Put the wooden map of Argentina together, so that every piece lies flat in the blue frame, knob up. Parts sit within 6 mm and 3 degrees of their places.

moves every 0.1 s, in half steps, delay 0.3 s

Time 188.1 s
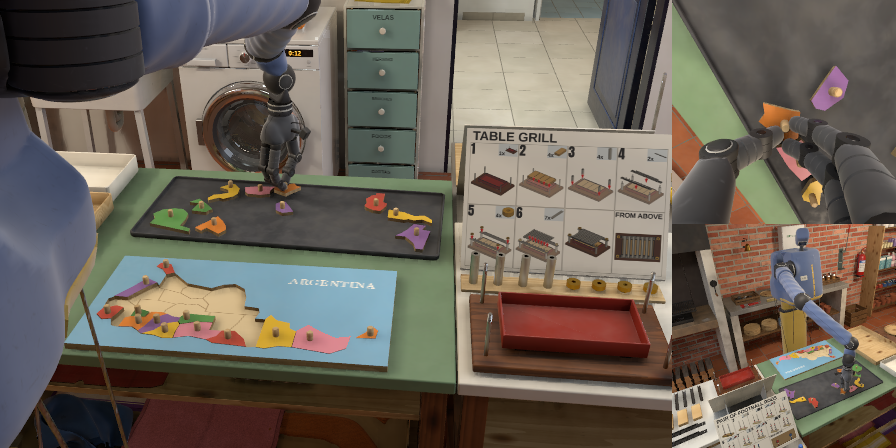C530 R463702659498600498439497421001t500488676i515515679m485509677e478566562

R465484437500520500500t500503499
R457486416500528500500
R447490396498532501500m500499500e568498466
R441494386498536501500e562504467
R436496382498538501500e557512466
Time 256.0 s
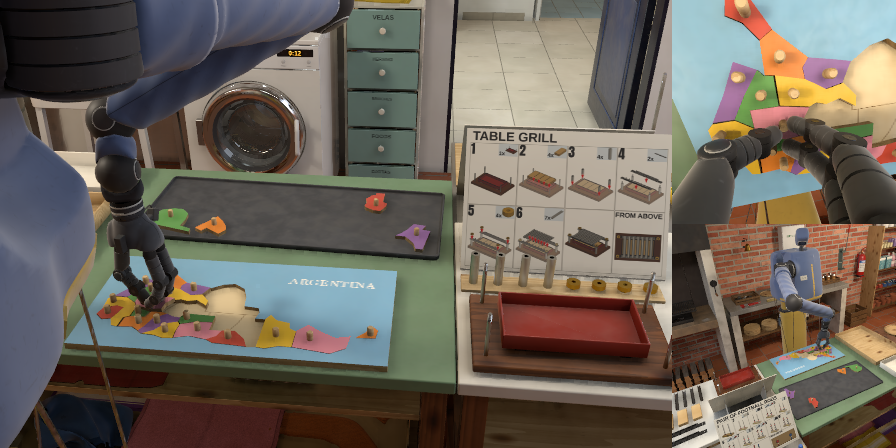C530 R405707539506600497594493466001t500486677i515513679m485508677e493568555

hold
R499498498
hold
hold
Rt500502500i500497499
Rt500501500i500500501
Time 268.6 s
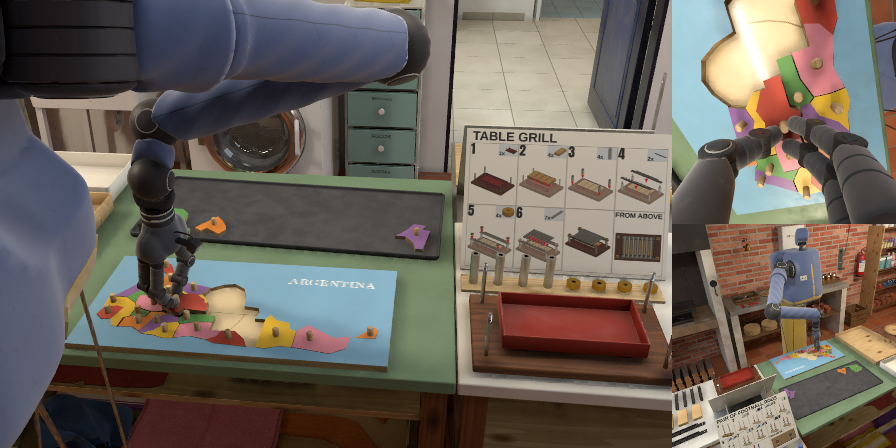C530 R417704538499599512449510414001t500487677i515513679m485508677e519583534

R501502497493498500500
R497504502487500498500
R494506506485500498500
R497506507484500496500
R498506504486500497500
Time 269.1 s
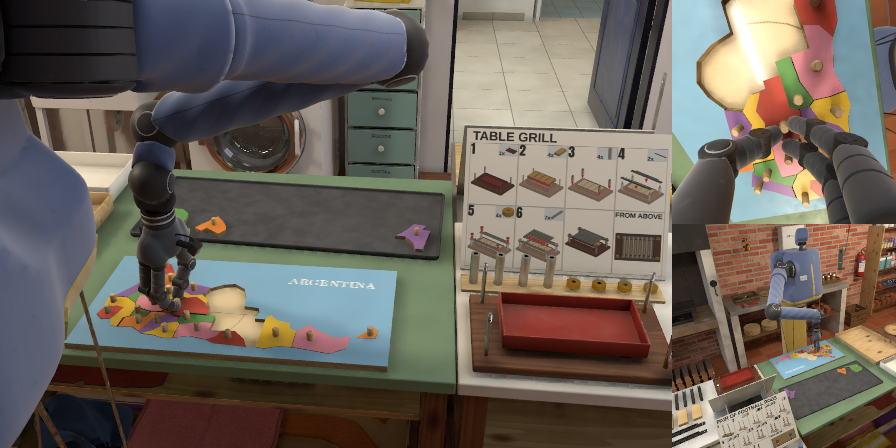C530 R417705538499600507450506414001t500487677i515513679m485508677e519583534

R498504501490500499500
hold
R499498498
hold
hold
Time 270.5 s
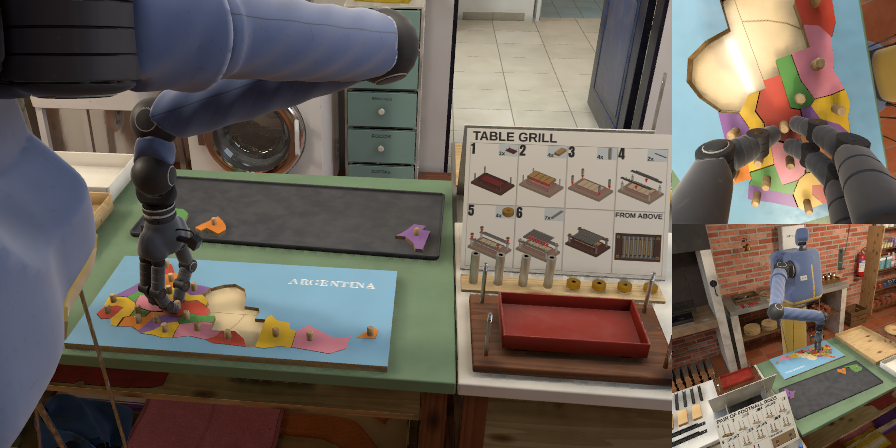C530 R417707539501600497450498413009t500483677i515517679m485512677e516583537

Ri500499500
R497492499m500501500
R498482497
R496472498t500501500e501470509
R495466503t500502500e493448520
R493466516e492446521
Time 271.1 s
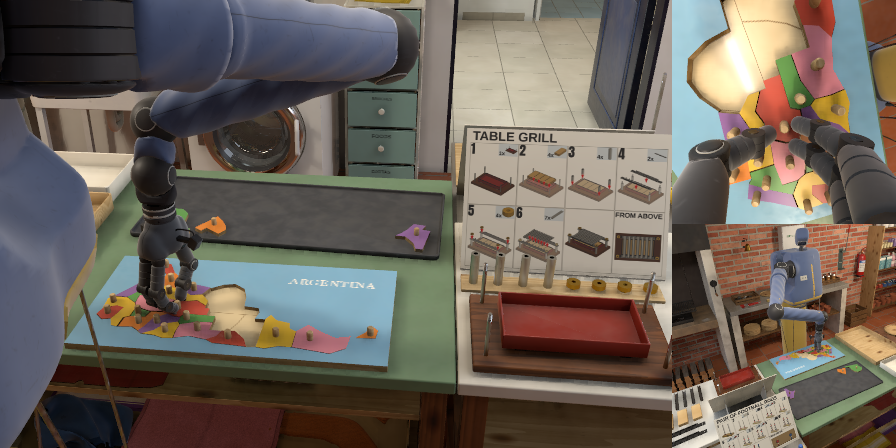C530 R417706539501600497450498413016t500479677i515518678m485517678e516582537

R491470531497502499500e495462515
R486476555498504501500e491474512
R482478579500506500500
R475486599500506500500
R471492615501508502500
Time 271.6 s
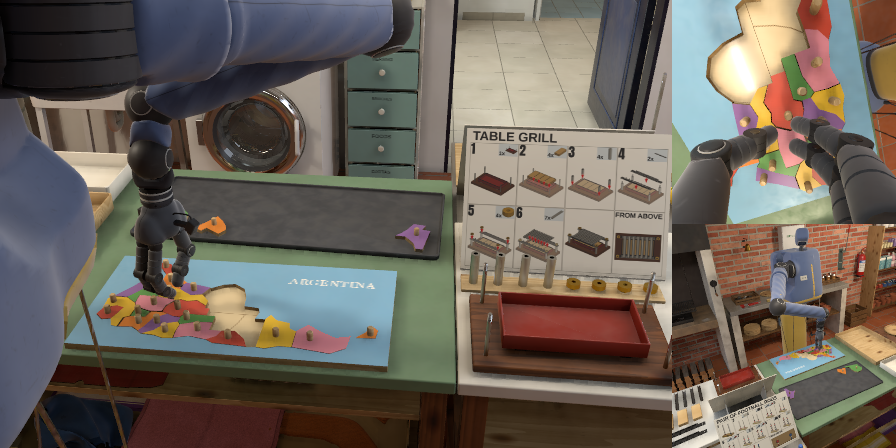C530 R415699544501600496449497414014t500481677i515517678m485517678e513571542

R470494625503508501500
R470496625503508501500e450494533
R469498623503508501500e448490534
R469498623503508501500
R471496622503508501500
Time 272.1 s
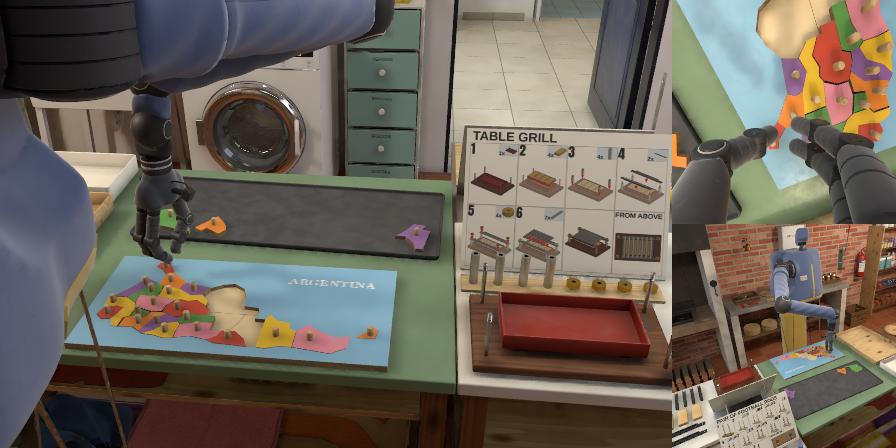C530 R409697574500600496444497418014t500481677i515517678m485517678e502569550

R470496625503508501500
R472500620503508501500
R473506610503508501500e425502531
R477510591503506501500e433506524
R481512574504504500500
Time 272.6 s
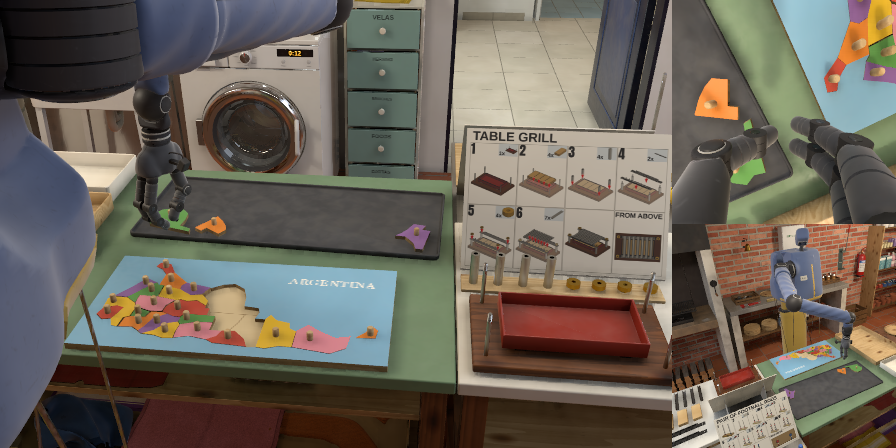C530 R401697608499600496437496422014t500481677i515517678m485517678e484569559

R486514555504504500500
R491514536
R495510522
R496506509
R497502502
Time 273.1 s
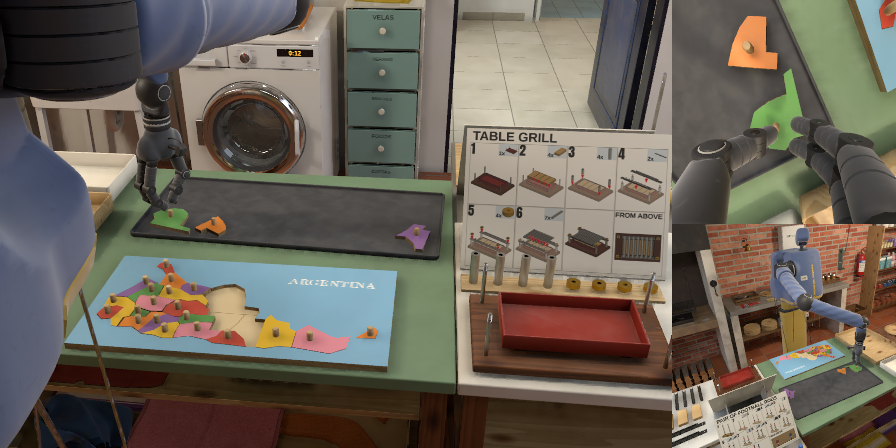C530 R396700630498600496434496425014t500481677i515517678m485517678e470571564

hold
hold
hold
R496510498
R495520496
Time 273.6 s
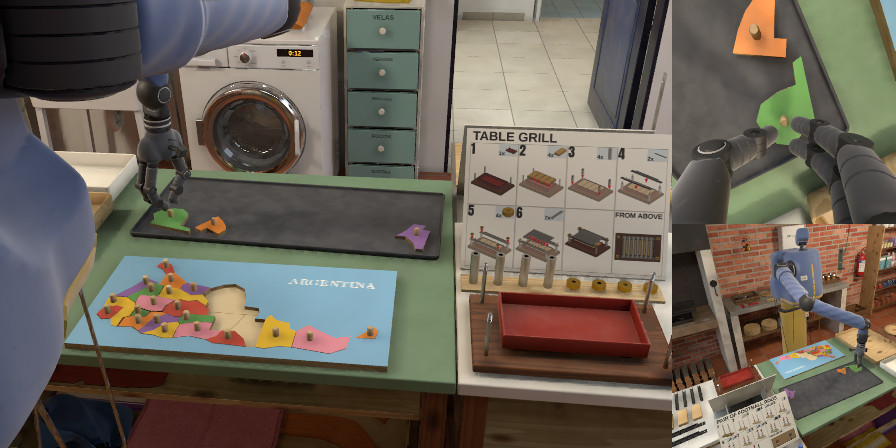C530 R396702632498600497434497425014t500481677i515517678m485517678e468572565

R497524495
R499518498
R499510498
hold
hold
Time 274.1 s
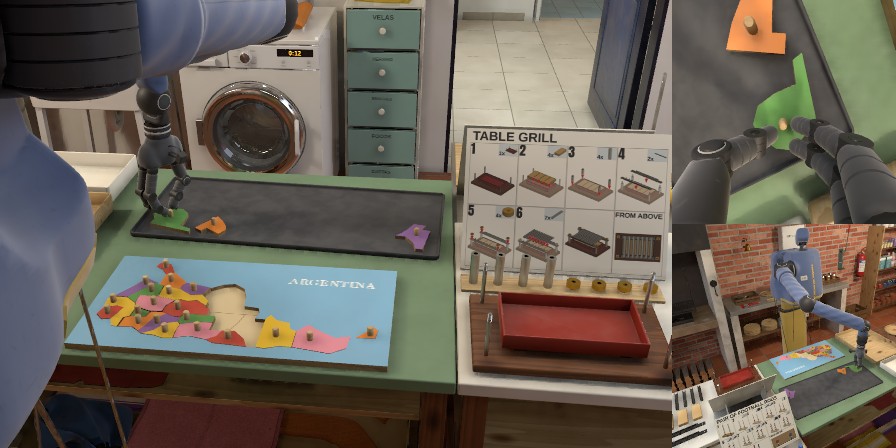C530 R395707632498600497434497425014t500481677i515517678m485517678e467575564

Rt500505500i500495500m500495500
hold
Rt500505500i500494500m500495500
Rt500505500i500494500m500495500
Rt500500499i500499500m500495500
R498498497t500500499i500500499m500495500
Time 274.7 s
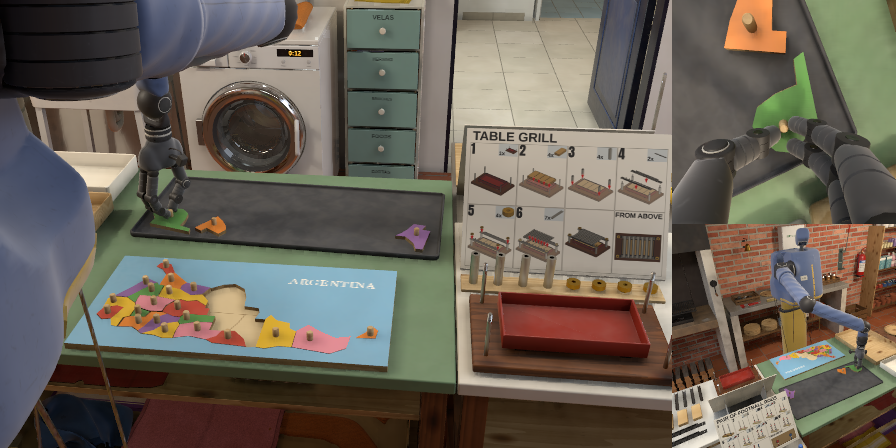C530 R396707632498600497434497425006t500485677i515514679m485513678e467575564

Rt500504498i500495498m500499499
Rt500507498i500494498m500499499
hold
Rt500505499i500494498
hold
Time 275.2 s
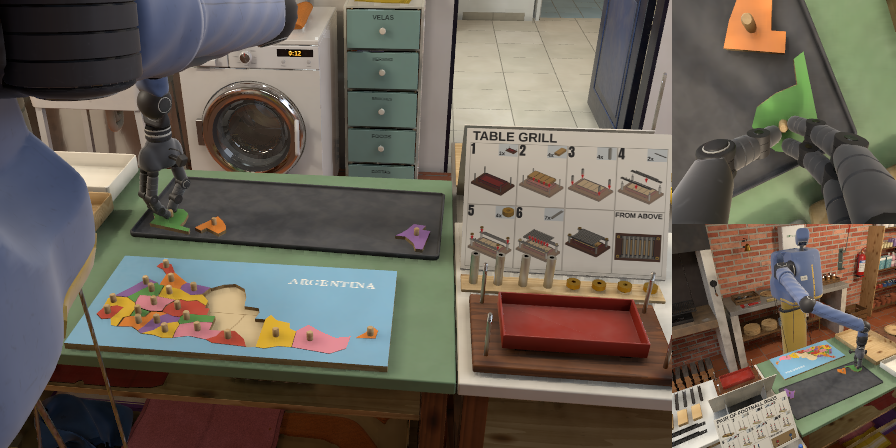C530 R395707632498600497434497425002t500486676i515513679m485508677e467575564

hold
R499484498
R499470498
R500460496
R502460487
R509466476
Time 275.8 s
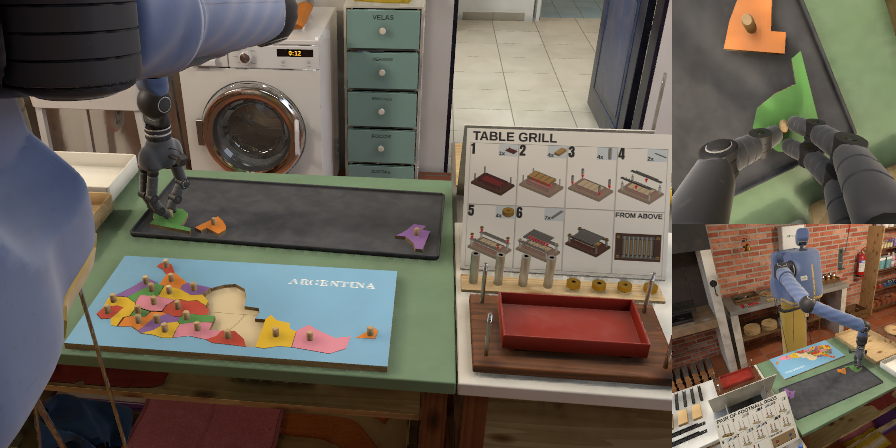C530 R396705632498600498434497425001t500487677i515514679m485508677e468573564

R517476462498498501500
R531484439497496502500e557490482
R542488419497494502500e573488475
R551492402497494502500
R556496392495494503500
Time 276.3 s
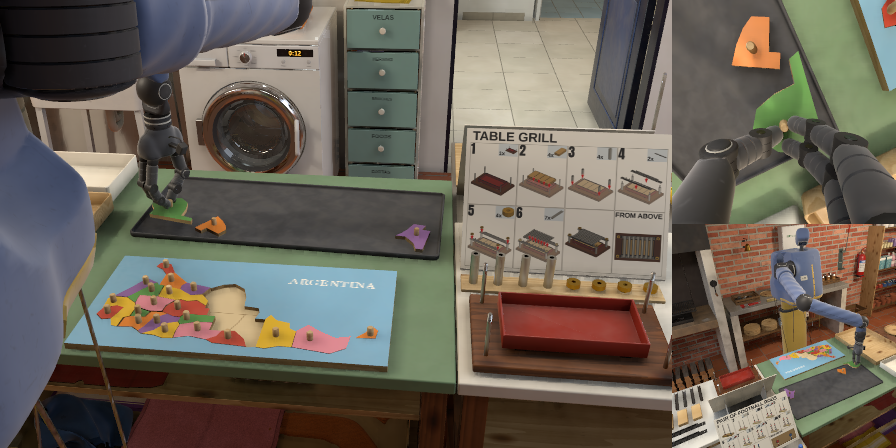C530 R399698626498600497434496425001t500487677i515514679m485508677e479569562

R559498388495492503500
R559498385495492503500
R556498387495492503500e585498447
R558500386492492502500e581496444
R558498386492492502500e579498441
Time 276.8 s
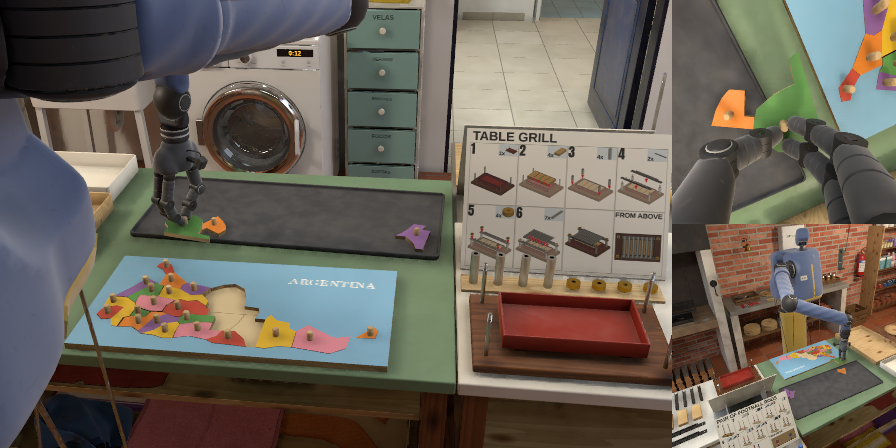C530 R414697598496600495439493421001t500487677i515514679m485508677e505568549

R559500388495494503500e579504434
R554502395495494503500e573502435
R548502406495494503500
R538502424494494501500
R531504439496496500500
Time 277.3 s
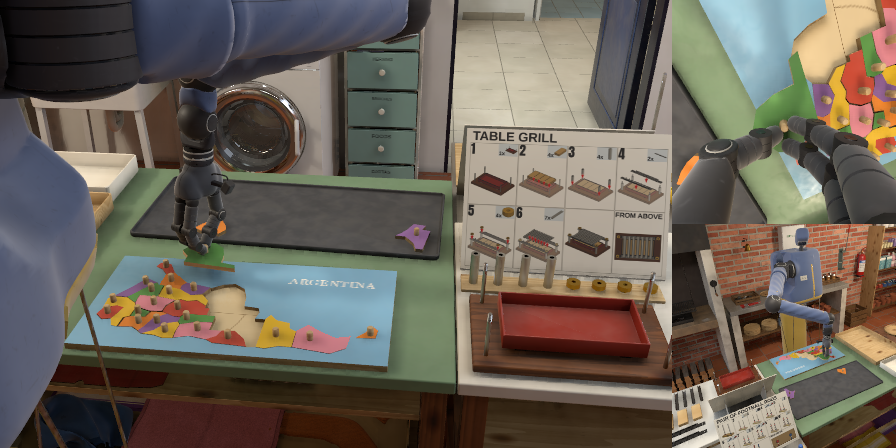C530 R430697568493599491445489417001t500487677i515514679m485508677e526567532

R521502457498498501500
R512502469498498501500
R508506481
R502508492
R500510496
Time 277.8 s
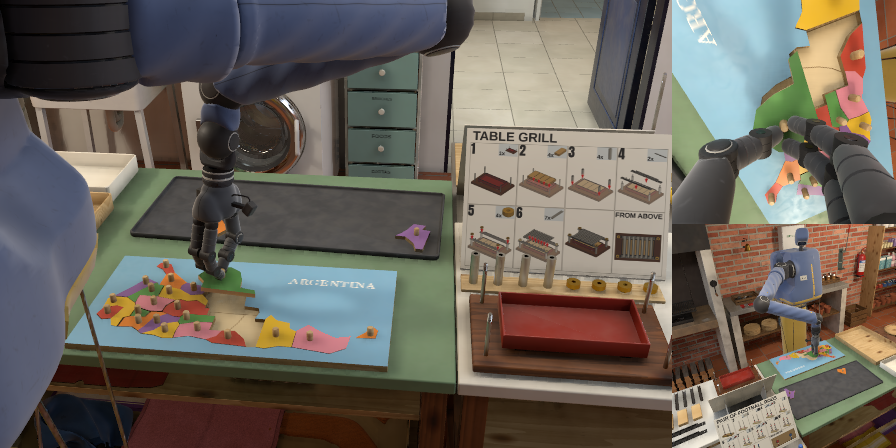C530 R439698551492599488448486416001t500487677i515514679m485508677e536568522

R498510497
R499508498
R497504499
R497500499
hold
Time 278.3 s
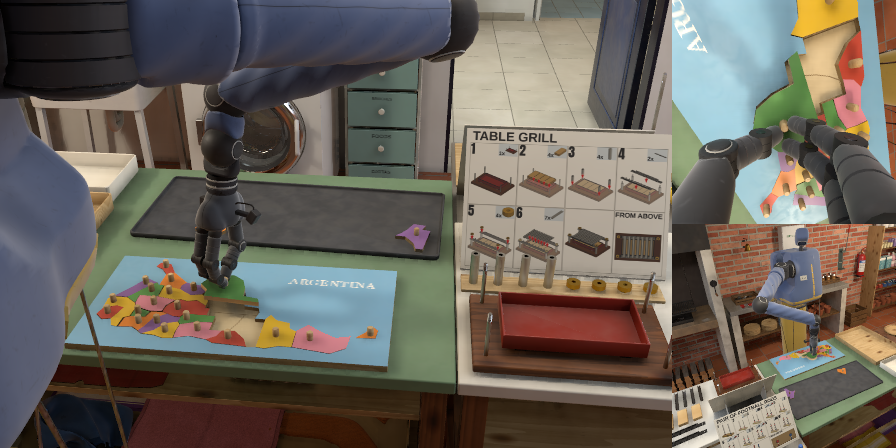C530 R439701549492599487449485415001t500487677i515514679m485508677e536570521

R499498498
hold
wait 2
R495504499495500499500
R493510500492500498500
R493510500493500497500e488504514
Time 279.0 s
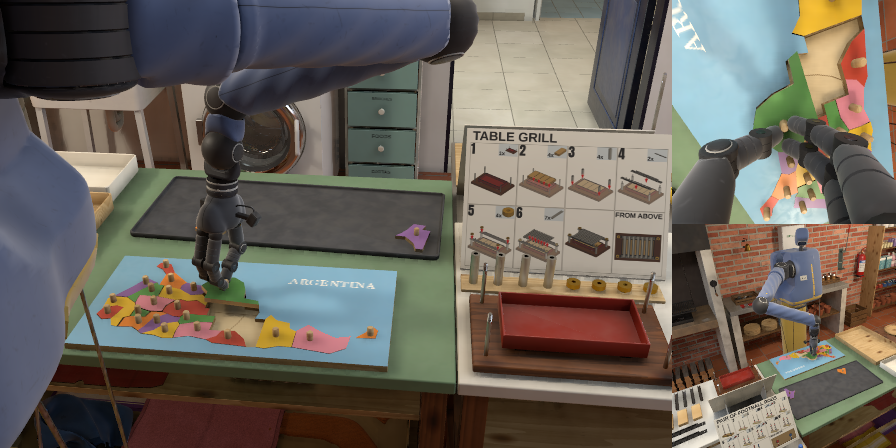C530 R440702549492599488449485415001t500487677i515514679m485508677e536570521

R497508499e495498508
R501502502
R505498504
R501500502505500497500
R496502498509500495500
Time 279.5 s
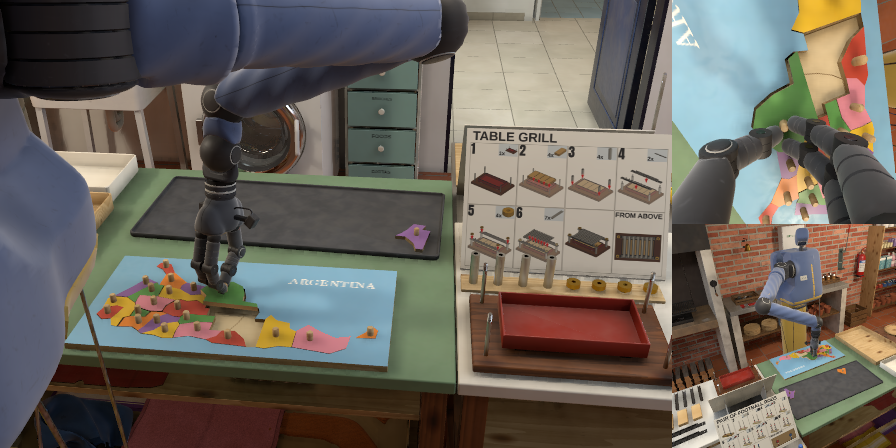C530 R439705550493598483448482416001t500487677i515514679m485508677e532571525

R494504494509500492500
R495506496509500492500
R495506496509500495500
R497504495507500496500
R498502497
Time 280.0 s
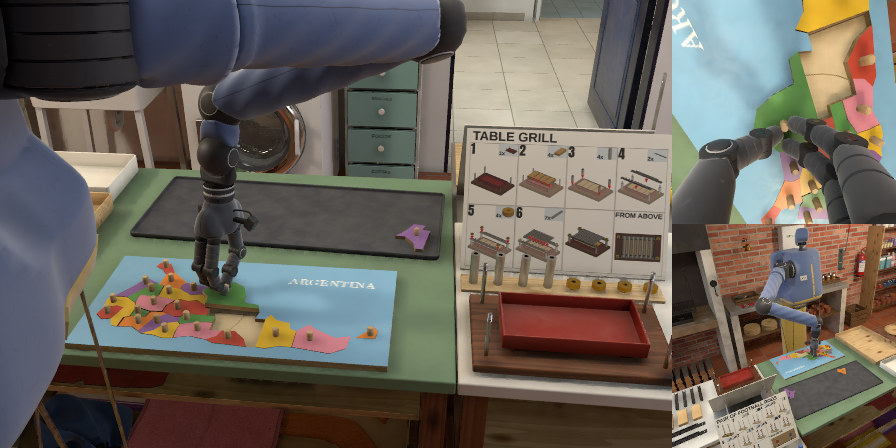C530 R439706550497599489448489415001t500488677i515514679m485508677e531572526

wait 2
Rt500501500i500496499
Rt500499500i500499500
Rt500498500i500502500m500502500
Rt500497500i500503500m500503500
Rt500496500i500504499m500505500
Rt500492500i500506499m500509500
Rt500491500i500503499
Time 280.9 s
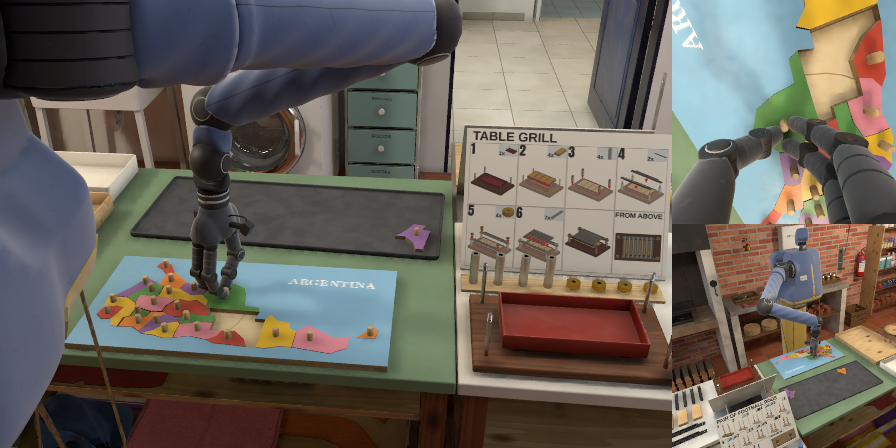C530 R439707549499600492448493415003t500487677i515516680m485509677e531572526

Rt500492501m500506501
Rt500494501
Ri500499500
R498492497t500496501
R498482497
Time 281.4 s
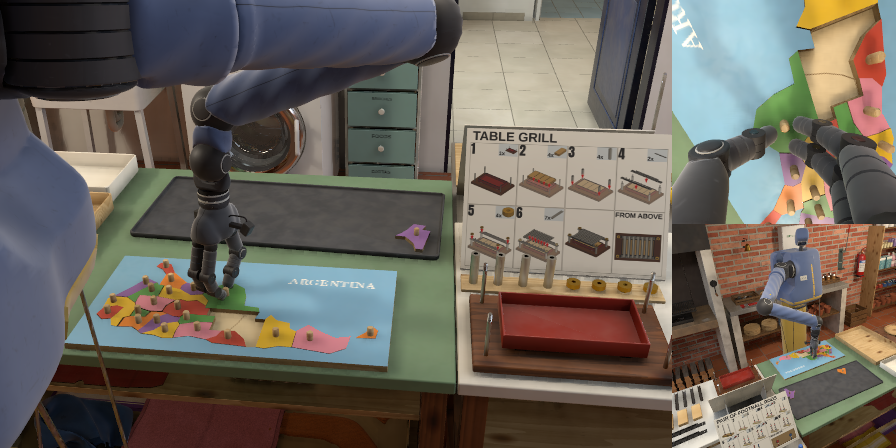C530 R439707549499600492448493415018t500479676i515520678m485518678e531572526

R499472498t500501500
R503466501t500503500
R510466505t500501500i500499500m500499500
R524470513t500504499i500496499m500496499
R543476525t500503500i500498500m500499500
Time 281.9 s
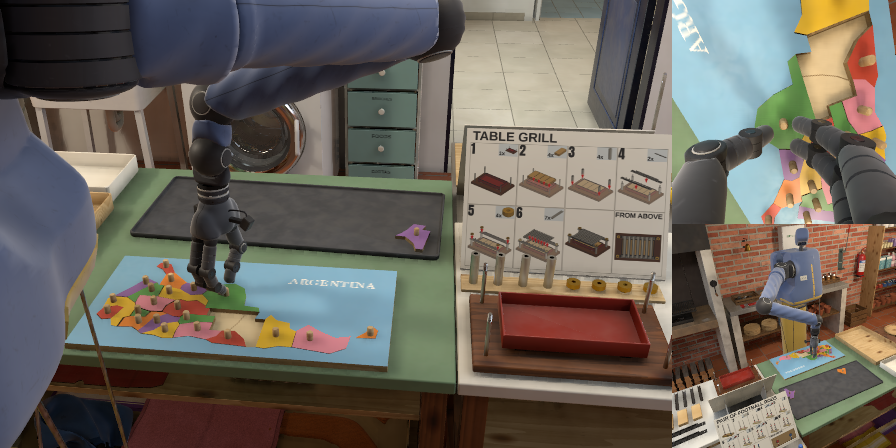C530 R440702549499600493447493415019t500477677i515519678m485519678e532570526

R567480537500502500500t500503499i500498499m500499499e535472465
R583484546502504499500t500501500i500501500m500501500e540472457
R597492554502504499500e541482452
R603496555502504499500e538482454
R606498556502504499500
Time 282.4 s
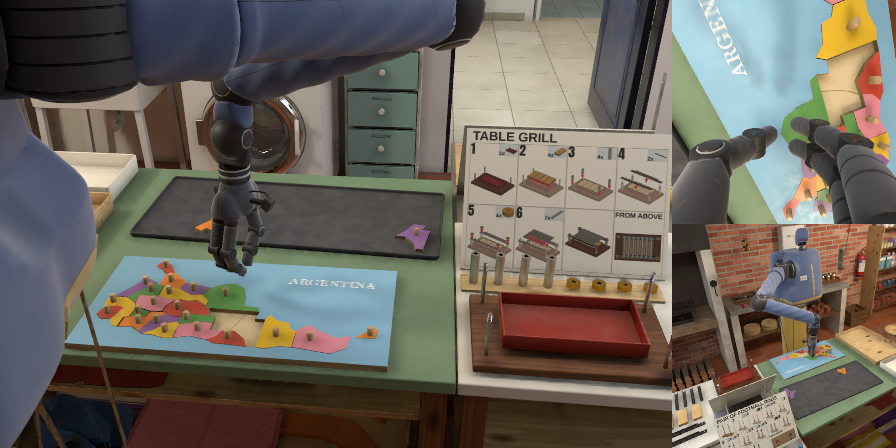C530 R454697558499600493446494416013t500481676i515517678m485517677e540563518

R607496557502504499500
R603498555503504501500
R604496557e518488475
R607496557503502498500
R605494558503504498500
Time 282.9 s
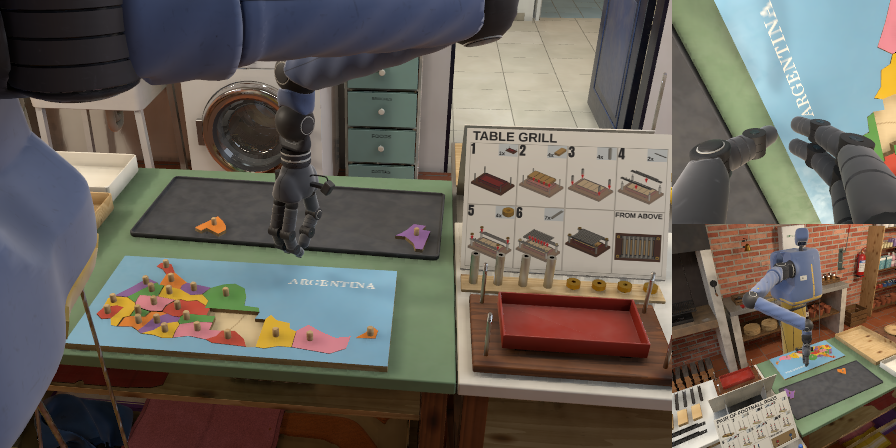C530 R483697573498600493443494418014t500481676i515518678m485517678e548560508

R603496555
R605498554503504498500
R606498556503504498500e493498511
R599500552503504498500
R588502550
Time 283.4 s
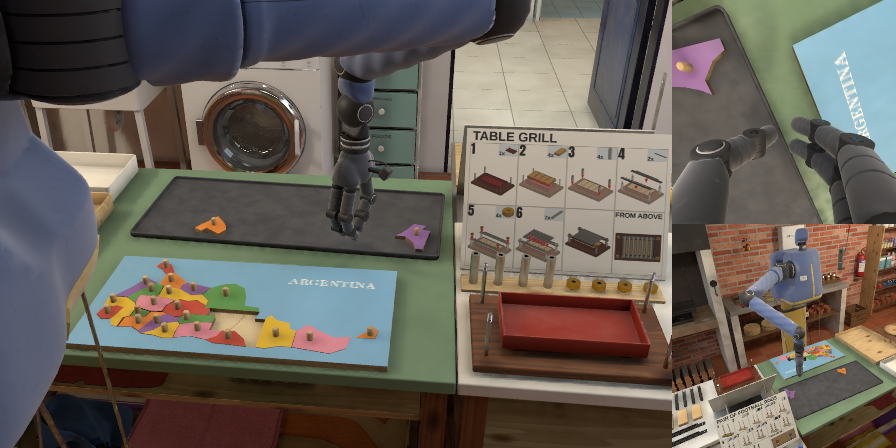C530 R512697589498600495441495419014t500481676i515518678m485517678e550558505

R576510541502502499500
R563512535
R548512525503502498500
R528510516
R516508507
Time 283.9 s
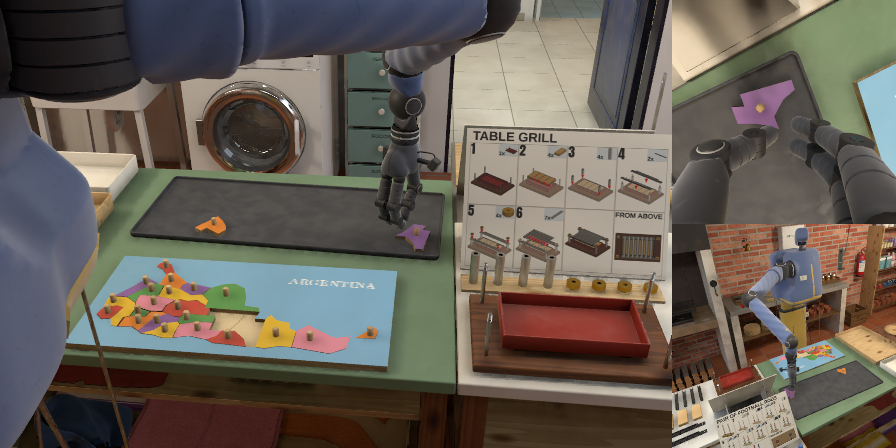C530 R536699602497600496439495421014t500481676i515518678m485517678e546559510

R508504505
hold
R499498498
hold
hold
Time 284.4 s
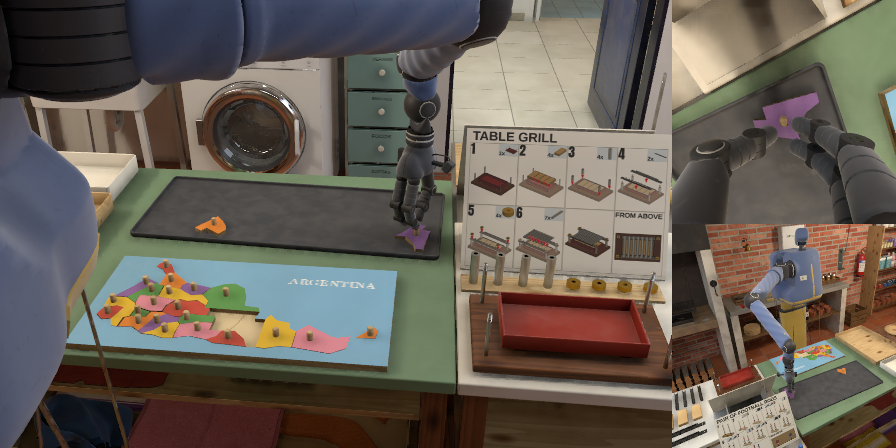C530 R541702605498600497439496421014t500481676i515518678m485517678e545561512

R496496498500502500500
hold
hold
R496508498
R495518496
R495522496
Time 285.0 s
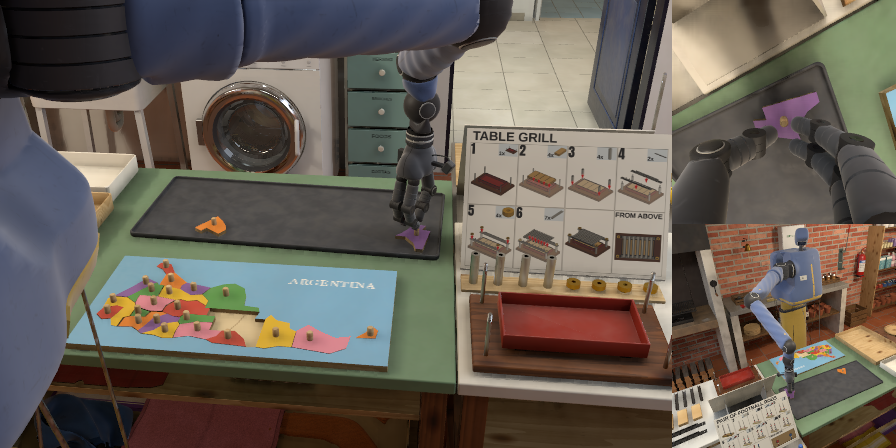C530 R541702605498600497438496422014t500481676i515518678m485517678e545561512

R497516499
R497508499
R496500498
hold
Rt500504500i500496500m500496500
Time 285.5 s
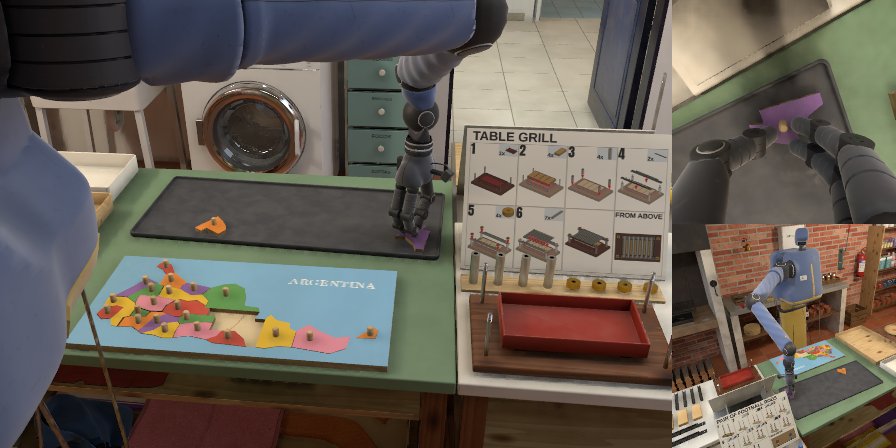C530 R541707605498600497438496422014t500481676i515518678m485517678e543564513

hold
R499496498t500504500i500495500
Rt500504500i500495500m500496500
Rt500504500i500495500m500496500
Rt500499500i500501500m500496500
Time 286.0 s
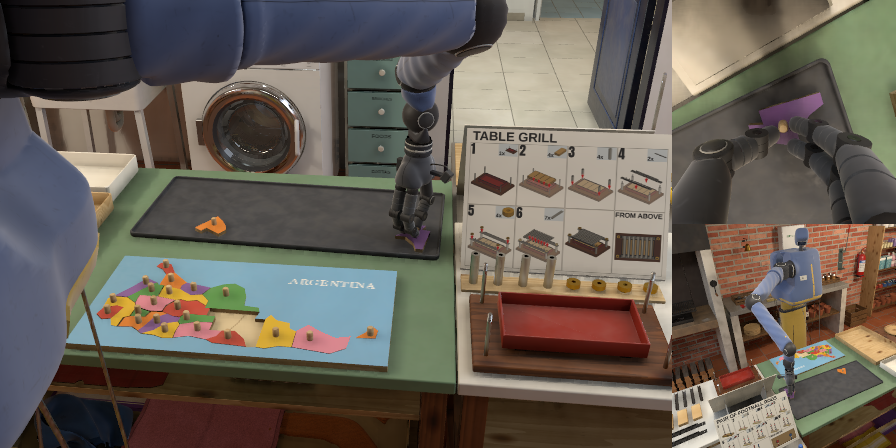C530 R541707605498600497438496422007t500484676i515514678m485514678e544564513

Rm500496501
Rt500501499i500498499m500499500
Rt500505499i500495499
Rt500506499i500494499m500499499
hold
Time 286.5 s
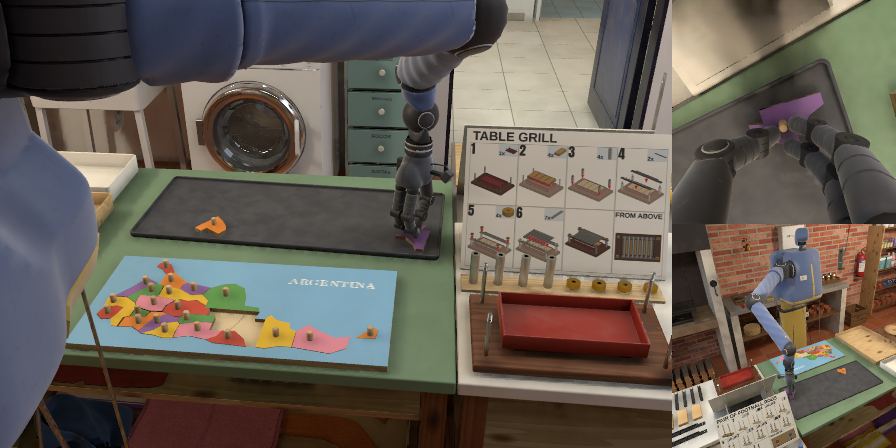C530 R541707605498600497438496422005t500484676i515514678m485509678e544564513

hold
Ri500494498
hold
hold
R497482499
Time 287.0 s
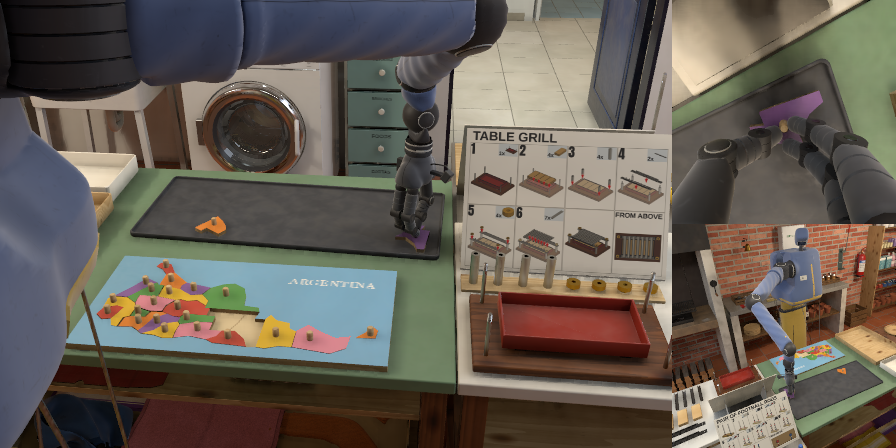C530 R541707605498600497438496422002t500486677i515513679m485508678e544564513

R496468498
R494460494e503482501
R491460489
R483466483
R470476469498498501500
R449482454
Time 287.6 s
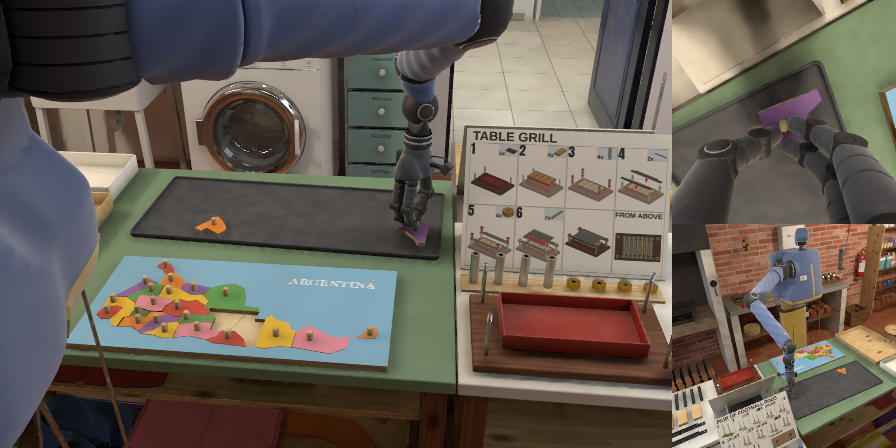C530 R540700604498600497438497422002t500487677i515513679m485508677e546560511

R433486440498498501500
R417492424498496504500
R410494416496496505500e517498471
R407498411496496505500
R406498414498496504500
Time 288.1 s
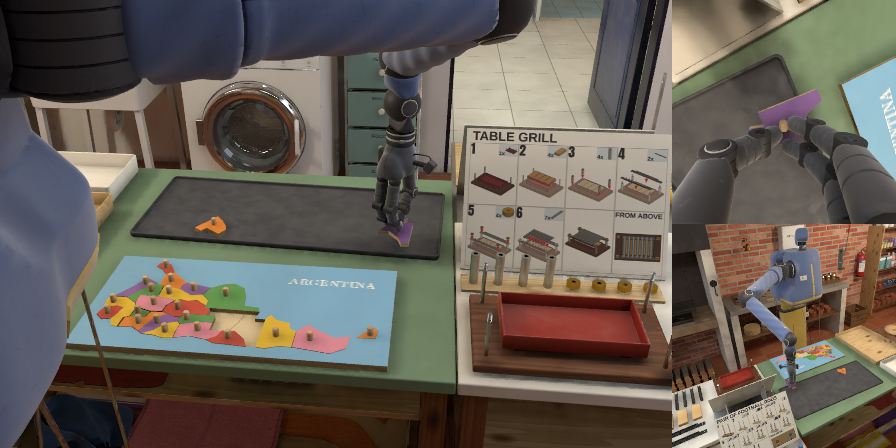C530 R525697591497600497440496420002t500487677i515513679m485508677e552557501

R406500414496496505500
R406498414496496505500
R406498414496496505500e506506487
R405498412496496505500e503504493
R405498412496496505500
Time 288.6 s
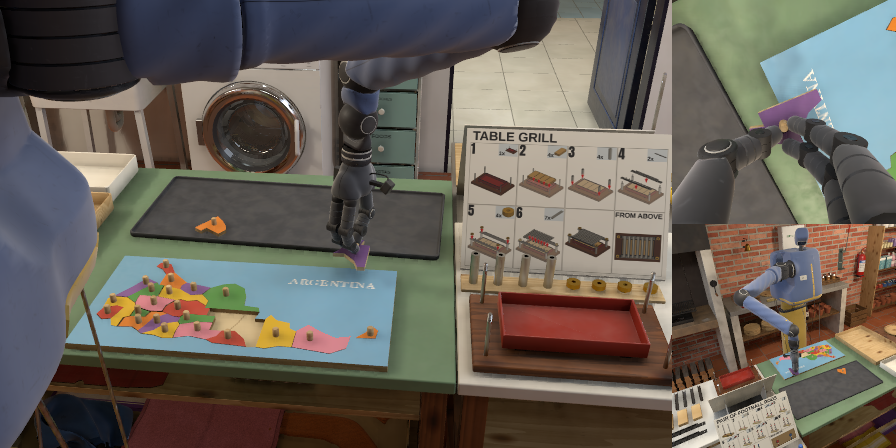C530 R500697568495600494443492418002t500487677i515513679m485508677e556558493

R406496414498496504500
R406498414498496504500
R407498416496496505500
R415500420496496505500e490512515
R425502429
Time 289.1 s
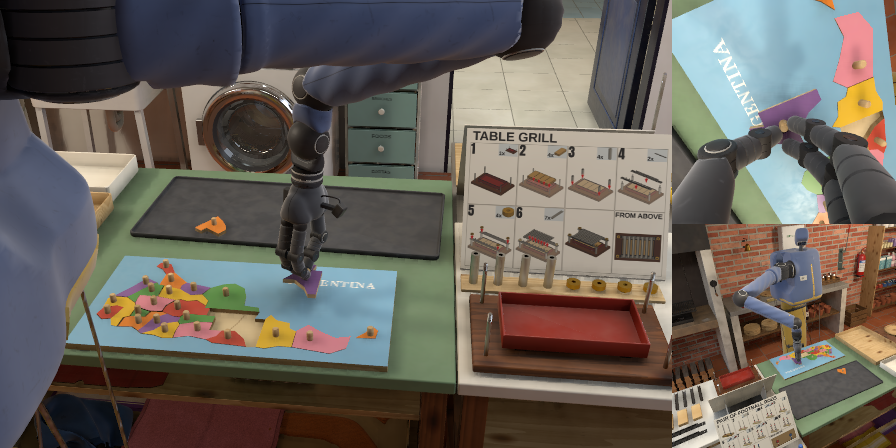C530 R475697545492599493446490416002t500487677i515513679m485508677e557560492

R436502443498498504500
R449504454
R463504466
R476502475498498501500
R485504486
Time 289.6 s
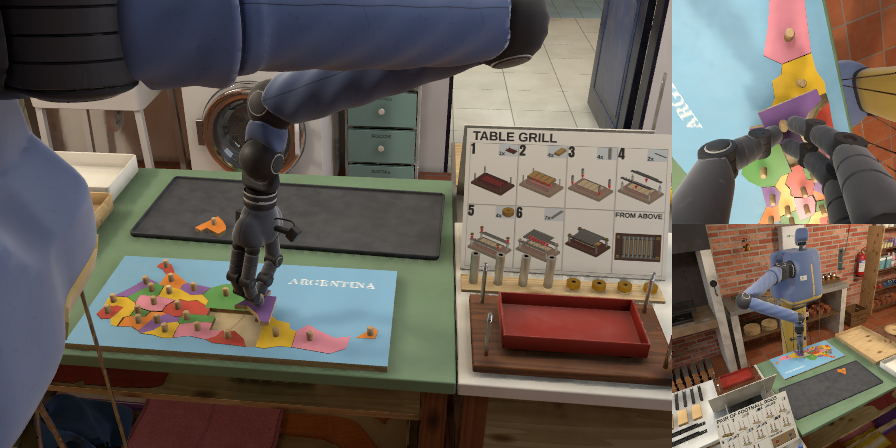C530 R457698527490599490448487415002t500487677i515513679m485508677e554565497

R491506493
R496510498
R499510498
R499508498
R499506498
